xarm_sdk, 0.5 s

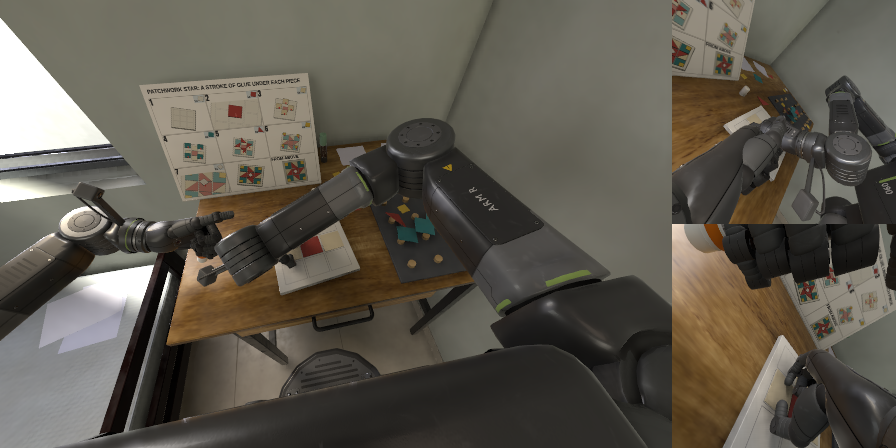R 366 45 992, 4 -36 -93, 99 11 0, 12, tips 17 28 106, 18 66 107, 7 44 74, -10 40 66, -21 39 59. L 308 158 1110, -71 -69 -16, -70 68 20, 0, tips 54 -100 78, 23 -47 56, 6 -37 55, -11 -35 50, -28 -39 63. Base. Head -10 52. Camera 65 -10 1473, 61 -11 -79, -17 -98 0
right.set_servo_cartesian([365.6, 45.2, 992.3, 180.0, 21.0, 96.3])
right.set_gripper_position(103)
right.move_thumb(17.0, 28.2, 105.7)
right.move_index(17.7, 65.6, 106.7)
right.move_middle(6.6, 44.0, 74.0)
right.move_ring(-10.0, 40.2, 65.5)
right.move_little(-21.4, 39.3, 59.5)
left.set_servo_cartesian([308.0, 158.5, 1109.8, 128.4, -75.0, -83.4])
left.set_gripper_position(0)
left.move_thumb(54.3, -99.8, 77.7)
left.move_index(22.8, -46.7, 56.4)
left.move_middle(5.8, -37.4, 54.6)
left.move_ring(-11.5, -35.3, 50.5)
left.move_little(-27.7, -38.8, 62.6)
base.move(0.0, 0.0, 0.0)
head.move(-10.1, 52.0)

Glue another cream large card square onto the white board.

right.set_servo_cartesian([366.8, 41.5, 1019.1, 180.1, 20.4, 95.7])
right.set_gripper_position(96)
right.move_thumb(17.6, 28.7, 106.0)
right.move_index(17.5, 64.5, 107.2)
right.move_middle(5.7, 44.0, 74.0)
right.move_ring(-9.9, 40.2, 65.3)
right.move_little(-21.1, 39.3, 59.3)
left.set_servo_cartesian([308.6, 158.6, 1109.7, 128.5, -74.9, -83.4])
left.move_thumb(54.3, -99.8, 77.8)
left.move_index(22.9, -48.6, 55.2)
left.move_middle(5.5, -41.5, 54.5)
left.move_ring(-11.8, -36.7, 48.4)
left.move_little(-27.9, -39.8, 60.6)
base.move(-0.1, 0.0, 0.0)
head.move(-10.0, 51.9)
